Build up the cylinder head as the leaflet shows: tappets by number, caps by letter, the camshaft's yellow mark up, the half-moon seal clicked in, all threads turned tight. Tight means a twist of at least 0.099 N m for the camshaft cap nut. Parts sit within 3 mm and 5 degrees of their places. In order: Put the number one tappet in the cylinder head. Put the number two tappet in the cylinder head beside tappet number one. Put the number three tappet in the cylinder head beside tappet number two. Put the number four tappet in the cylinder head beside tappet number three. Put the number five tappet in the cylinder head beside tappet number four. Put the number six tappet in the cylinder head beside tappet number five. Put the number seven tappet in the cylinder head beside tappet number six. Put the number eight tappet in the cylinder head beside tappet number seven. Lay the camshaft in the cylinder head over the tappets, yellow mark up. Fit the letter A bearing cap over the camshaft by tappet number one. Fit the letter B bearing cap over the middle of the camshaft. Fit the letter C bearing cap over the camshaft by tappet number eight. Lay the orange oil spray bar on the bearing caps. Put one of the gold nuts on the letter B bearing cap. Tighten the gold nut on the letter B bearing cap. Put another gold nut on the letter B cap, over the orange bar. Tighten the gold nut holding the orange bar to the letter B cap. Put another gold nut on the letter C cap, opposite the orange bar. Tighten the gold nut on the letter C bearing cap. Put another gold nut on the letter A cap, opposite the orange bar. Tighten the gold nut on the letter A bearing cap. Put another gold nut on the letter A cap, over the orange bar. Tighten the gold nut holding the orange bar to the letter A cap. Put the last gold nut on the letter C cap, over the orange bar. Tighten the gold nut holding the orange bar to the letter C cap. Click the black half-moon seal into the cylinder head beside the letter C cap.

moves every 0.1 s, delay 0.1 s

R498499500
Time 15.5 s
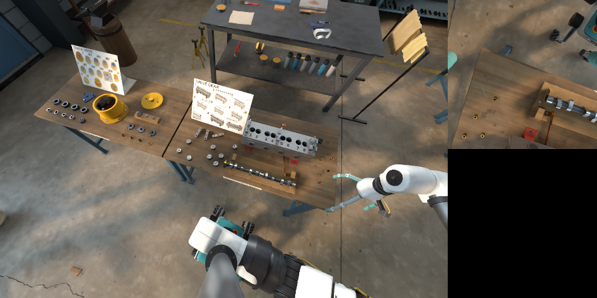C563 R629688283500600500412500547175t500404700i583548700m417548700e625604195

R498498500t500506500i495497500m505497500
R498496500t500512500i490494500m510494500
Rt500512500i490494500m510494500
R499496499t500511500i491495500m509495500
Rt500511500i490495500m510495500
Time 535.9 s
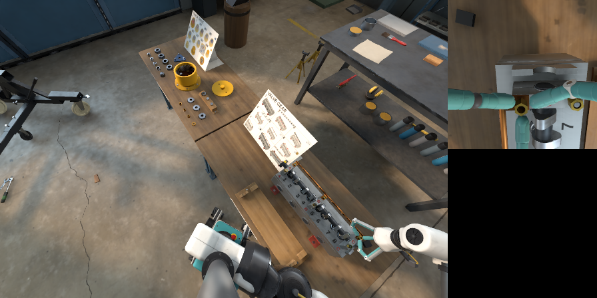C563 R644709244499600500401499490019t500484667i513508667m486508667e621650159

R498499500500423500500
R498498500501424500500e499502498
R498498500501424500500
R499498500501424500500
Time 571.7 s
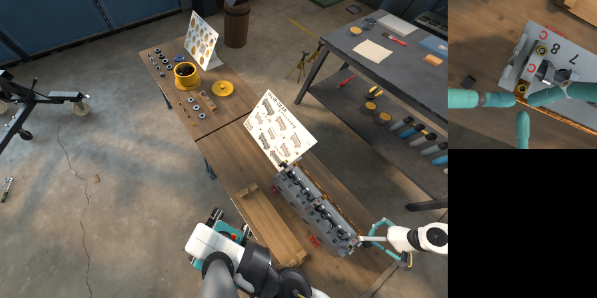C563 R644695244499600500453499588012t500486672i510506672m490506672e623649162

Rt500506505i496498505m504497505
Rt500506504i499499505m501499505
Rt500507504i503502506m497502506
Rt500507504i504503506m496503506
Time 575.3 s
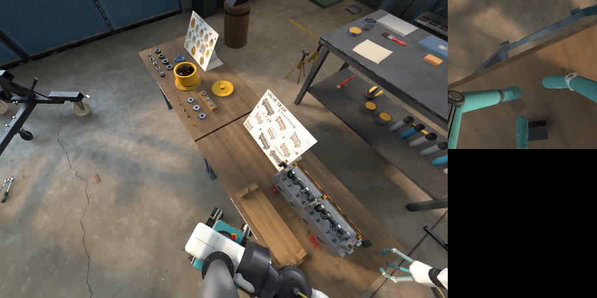C563 R692740216499600506405497533040t500492699i531518699m469517699e621652159

R487498527499435496500
R488498525499433496500e509505512
R489498524499433497500
R490499524498433497500
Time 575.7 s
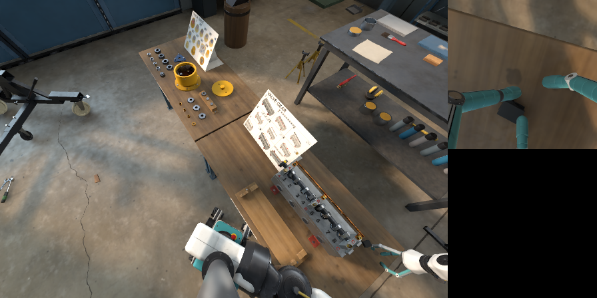C563 R689740225499600504407501462040t500492699i531518699m469517699e623651162

R489498523498433498500
R488499523498433498500
R488500524498433498500
R488507525499433499500
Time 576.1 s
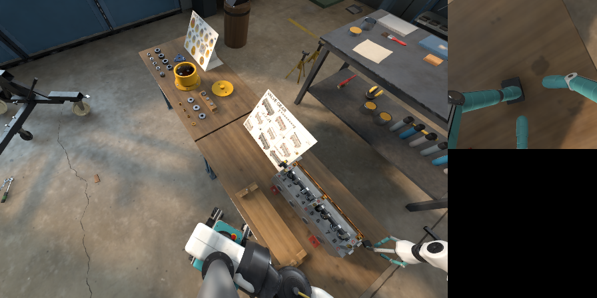C563 R686740232500600501458501409040t500492699i531518699m469517699e625652166

R489515525499437499500
R492523518499454500500
R495526511
R497520503
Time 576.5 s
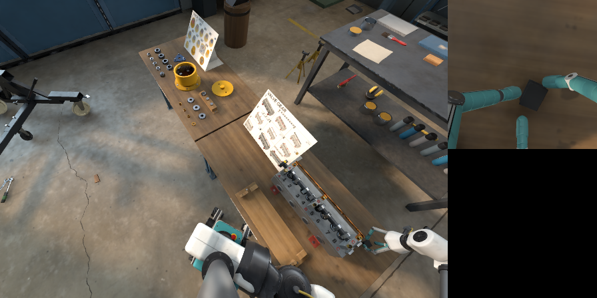C563 R683745240500600500521500402040t500492699i531517699m469517699e628653171

hold
hold
hold
Rt500509497m508496500
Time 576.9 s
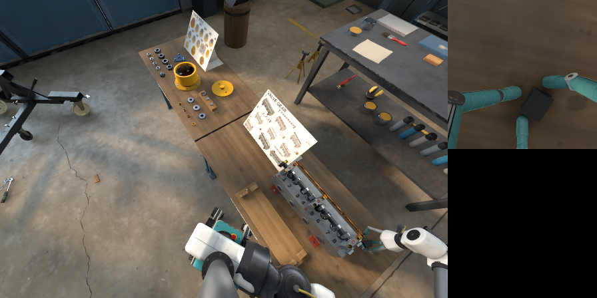C563 R683749240500600500525500403040t500492699i531518699m469517699e629654172

Rt500512497i493496501m507496501
Rt500511497m507496501
Rt500503499m507496500
Rt500498500m508495500
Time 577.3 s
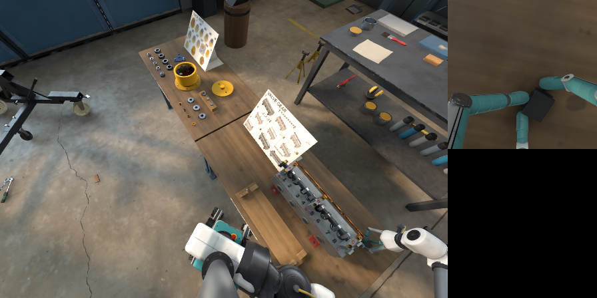C563 R683749240500600500525500403029t500503696i527515700m476514700e629654172

Rm508495499
Rm506496499
Rm508497499
Rm509498498
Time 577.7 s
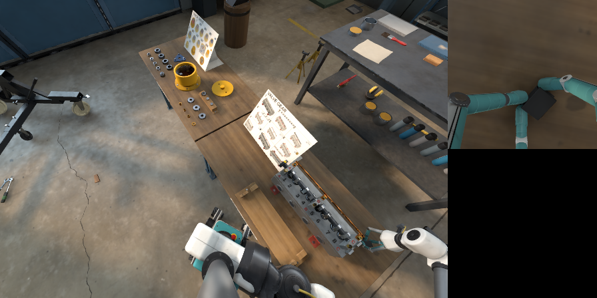C563 R683749240500600500525500403020t500501696i526515700m483509700e629654172

Rm510499498
Rm509500498
Rm509502497
Rt500501500m508503497
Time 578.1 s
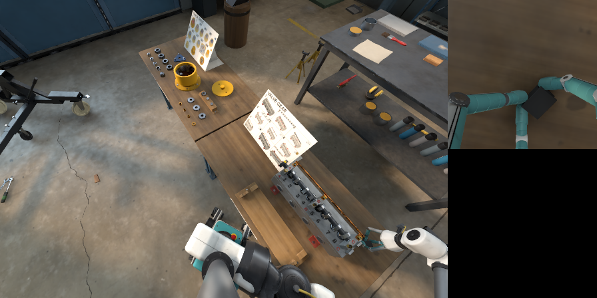C563 R683749240500600500525500403019t500501696i526515700m485508700e629654172

Rm507503497
Rm506502498
Rm505500499
Rt500499500m505498499
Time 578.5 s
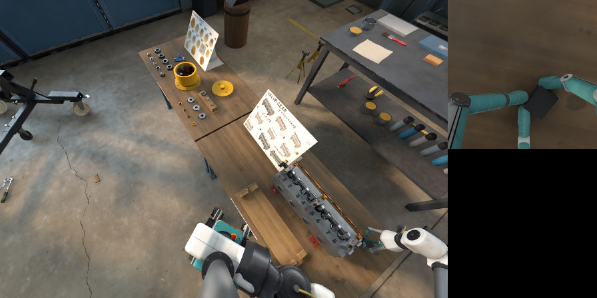C563 R683749240500600500525500403021t500502696i527514700m486511699e629654172

Rm504496500
Rm504494500
Rm503494500
Rm503496500
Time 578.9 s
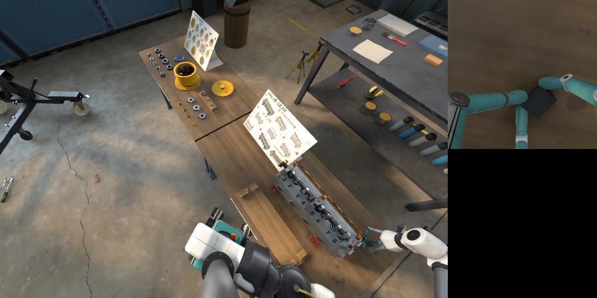C563 R683749240500600500525500403019t500500697i527514700m485507700e629654172

Rt500501500m503500499
R499498500500500500500t500503500m503504499
Rt500504500m503507498
Rt500504499m502509498
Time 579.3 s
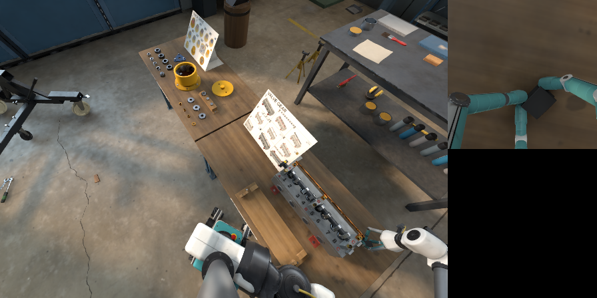C563 R683749240500600500525500403020t500501697i527515701m485508700e629654172

Rt500502499m502507498
Rt500499500m502502499
Rt500489503i504502500m496502500
Rt500489503i508505500m491504500
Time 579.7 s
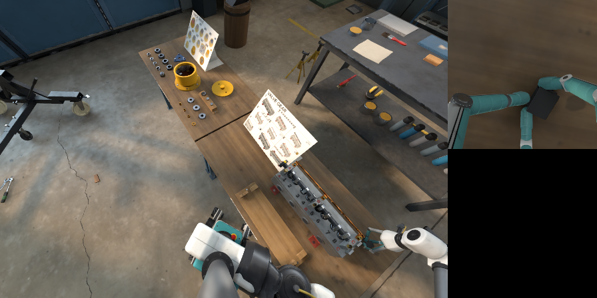C563 R683749240500600500525500403024t500503696i526514701m484515699e629654172

Rt500491503i509505500
R498499499t500496501i505503500m491505500
Ri499499500
Ri496498500m497502500
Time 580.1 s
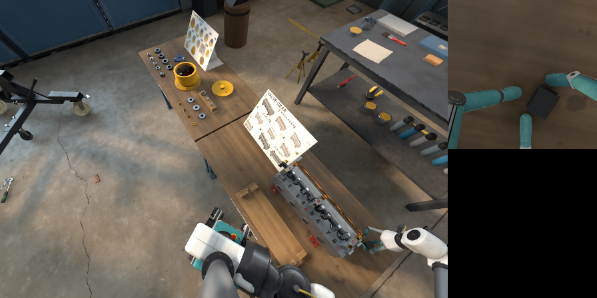C563 R683749240500600500525500403042t500492700i535519701m473521699e629654172

Ri493496500
Ri491495500
Ri491495500
Ri494497500
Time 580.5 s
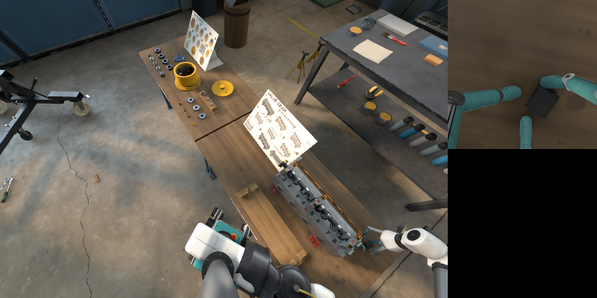C563 R683749240500600500525500403038t500491700i528515701m472522699e629654172

Ri499500500
Ri506504500
Ri509506500
Ri509506500
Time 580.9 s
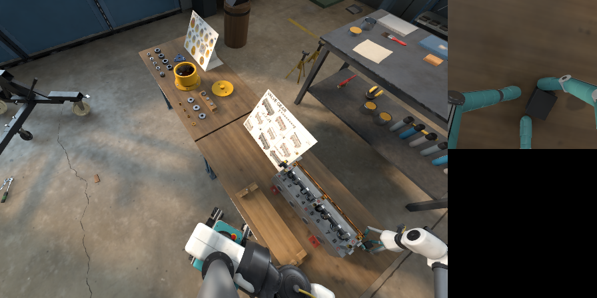C563 R683749240500600500525500403037t500491700i527515700m472522699e629654172

Ri510506500
R499498500
R499496499i503501501
R500495498500498500500i496496501
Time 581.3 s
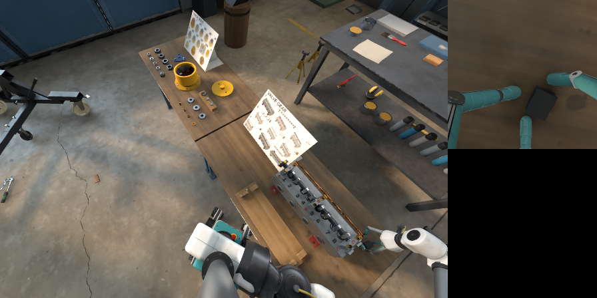C563 R683749240500600500525500403045t500491700i536521700m472522699e629654172

R501495496500494500500i493495500m500499500
R501497495501490500500i495497499m499498501
R500499496m498497501
Ri499501499
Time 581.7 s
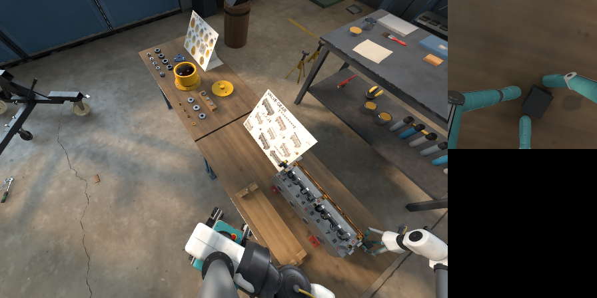C563 R683748239500600500532500405040t500491700i531517700m471520699e628653172

R498500499500498500500m499498500
Rm499499500
hold
R499498500
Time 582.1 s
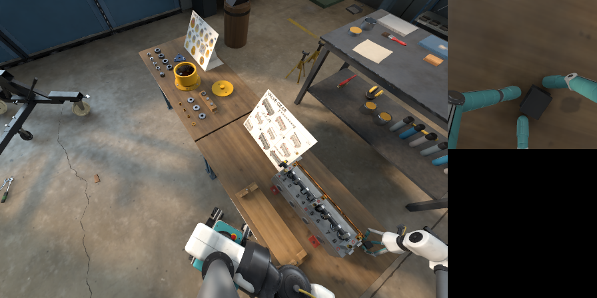C563 R683749239500600500534500406040t500491700i530518700m469518700e628653171

hold
Rt500505499i496498500m504498500
Rt500510497i492495500m508495500
hold
Ri492495500m508495500
Ri492495500m508495500
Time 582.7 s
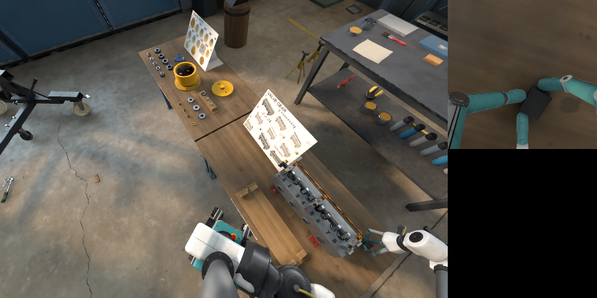C563 R684749239500600500534500406024t500500697i524514700m476514700e628653171

Ri492495500m508495500
Ri491496499m509495499
Rt500502499i488496498m511495498
Rt500504498i486496496m514495496
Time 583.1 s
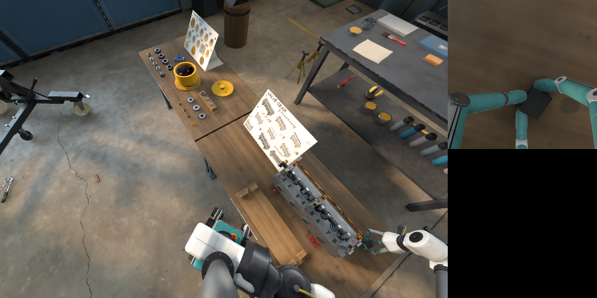C563 R683749239500600500534500406019t500500697i521511701m479511701e628653171

Rt500505498i485497496m515497496
Rt500506497i485497496m516498496
Ri484498496m516499496
hold
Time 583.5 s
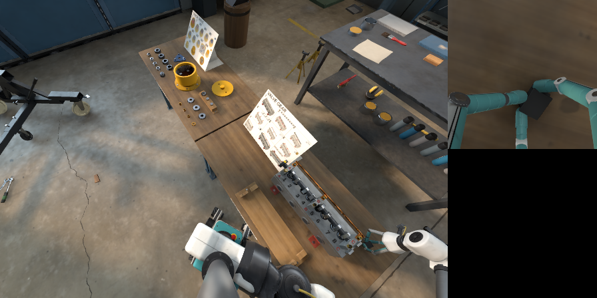C563 R683749239500600500534500406018t500501696i520511701m480511701e628653171

hold
R498489499
R497477499
R494460498503500502500
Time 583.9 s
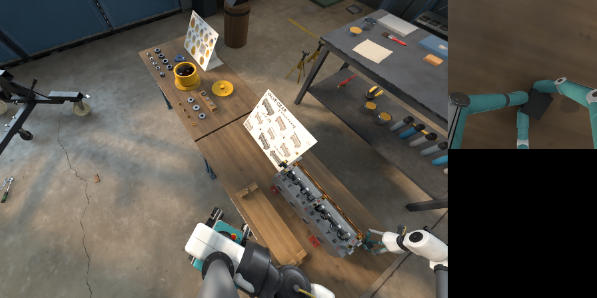C563 R683748239500600500534500406020t500502696i520512701m480513701e628653171

R489449495507500504500
R484445491516498510500
R481447488525497516500
R481453486532496520500e478501466
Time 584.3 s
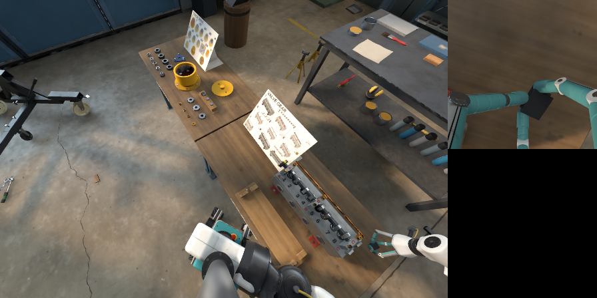C563 R681737238498600504534505406020t500502696i520512701m480513701e625651165

R483459486536496521500
R484464488538496521500
R485467488538497521500
R485469489538497520500
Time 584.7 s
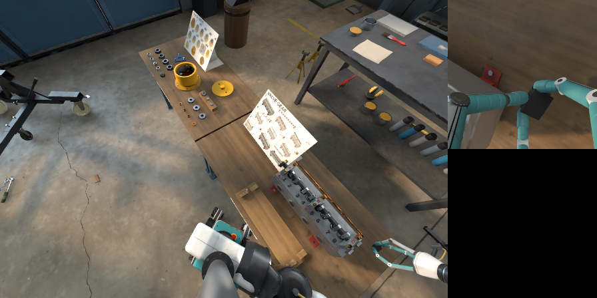C563 R674720237474587541533548419020t500502695i520512701m480513701e618652155

R485471490538498520500
R484473490538498519500
R482474490538498519500
R480475491538499519500e501520502
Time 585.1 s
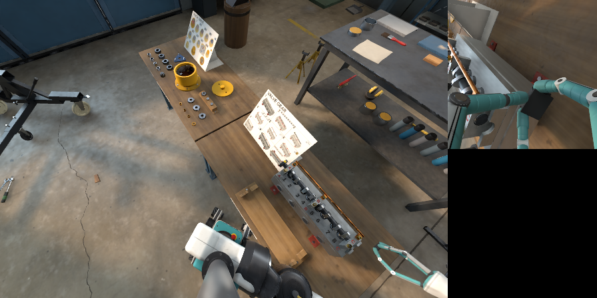C563 R668709236456555571520583448020t500502695i520512701m480513701e615655152

R477476491539499519500
R472479491539500519500
R468482490537500518500
R469490491530501515500
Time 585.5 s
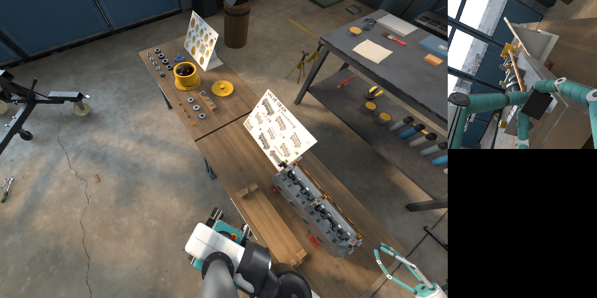C563 R660698233448511585501599488020t500502695i520512701m480513701e613660150

R472497492523501512500
R475502494517500509500e504506504
R476504495514499507500e514489513
R477505496513499506500e521479521
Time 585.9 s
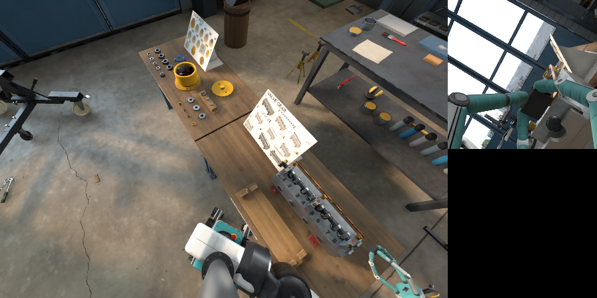C563 R651694231450477584487597519020t500502695i520512701m480513701e610664148

R480511497511500505500e529476531
R484519498507501504500e530483535
R489519499e525491532
R493513500
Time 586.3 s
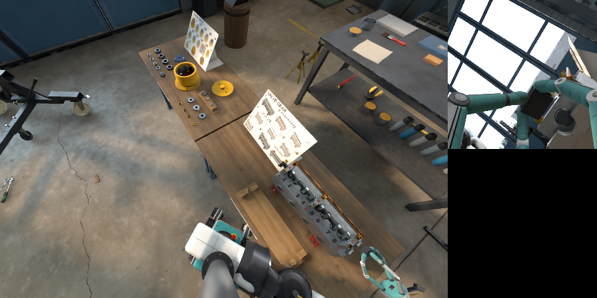C563 R646697229452464580481593531020t500502695i520512701m480513701e617658154

hold
hold
hold
R498498500
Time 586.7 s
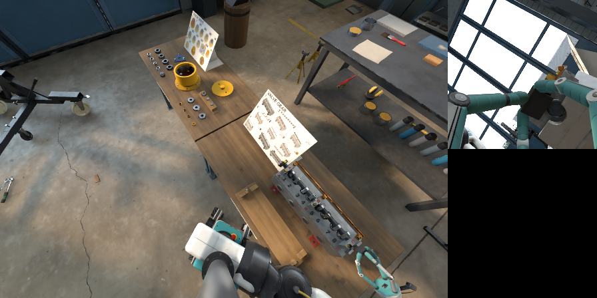C563 R644701229452463580481593532020t500502695i520512701m480513701e620657159

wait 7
R498497500
hold
hold
hold
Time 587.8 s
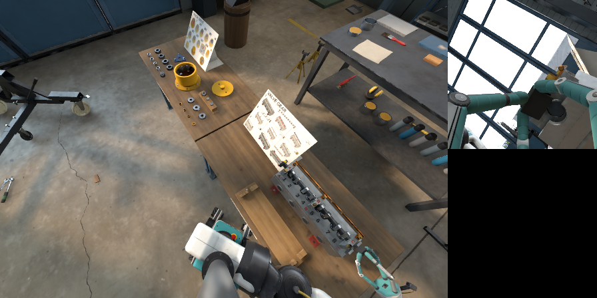C563 R644701229452463580481593532020t500502695i520512701m480513701e620657158

hold
R497498501
R497498503 B499499499
R497498507 B497497498
R496498510 B495495497
R496498513500499500500 B494494496
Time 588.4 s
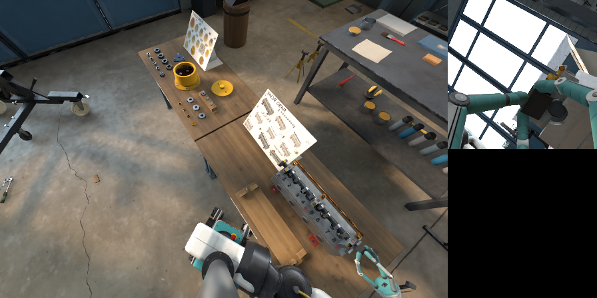C563 R644700230452463580481593532020t500502695i520512701m480513701e620657158

R495499516 B493493495
R494498520500498500500 B492492494
R493498523 B491491493
R493498525500498500500 B490490492
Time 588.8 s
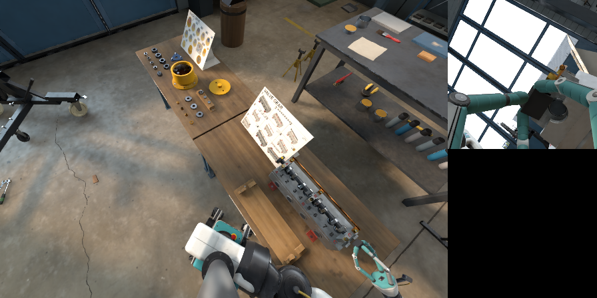C563 R643700236451463579480593532020t500502695i520512701m480513701e621657160

R493498528 B489490492
R492498529500498500500 B488489492
R491498531 B488489491
R490498531499498499500 B488488491
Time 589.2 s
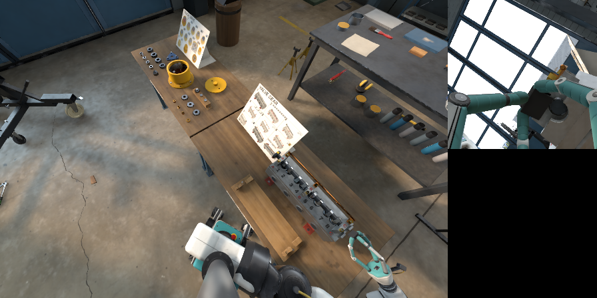C563 R641700244450463578479593531020t500502695i520512701m480513701e623657162

R491498531500498499500 B488488491
R490498532500497500500 B488488491
R490499531500498500500 B488488491
R490498530499498500500 B488489492
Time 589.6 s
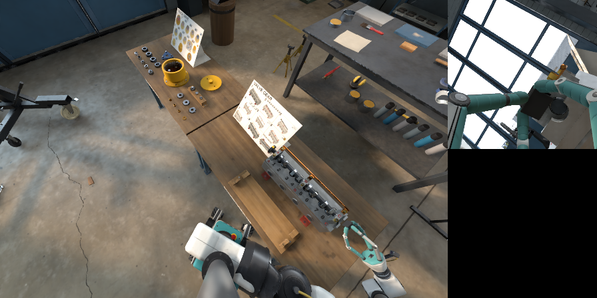C563 R638701255447463576479593531020t500502695i520512701m480513701e625658167

R491498528 B489489492
R491498526500498500500 B490490492
R491498524 B491491493
R492499521 B492493494
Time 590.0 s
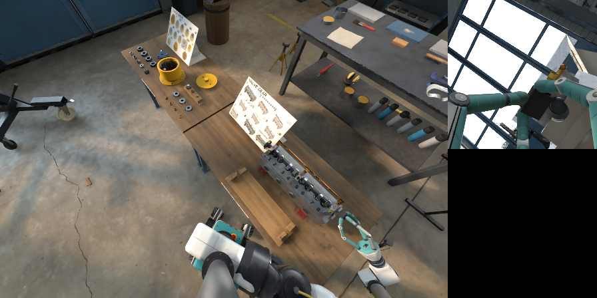C563 R636700265446463575478593530020t500502695i520512701m480513701e627659170

R492498518500499500500 B493494495
R493498515 B495495496
R495498512 B496495497
R497499508
